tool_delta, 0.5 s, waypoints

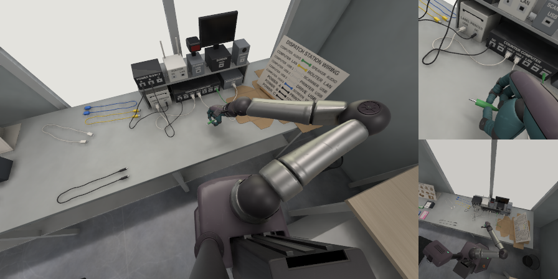R 12 658 471, -26 95 -16, -51 0 86, 0, tips 18 35 106, 19 55 108, 7 44 63, -10 43 56, -22 42 51. Base. Head -6 61. Camera 752, 0 87 49, 100 0 0

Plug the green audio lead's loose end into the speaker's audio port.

R400533427477500570501t501509496i502491495m500501499r500500500l500500500 B500500500
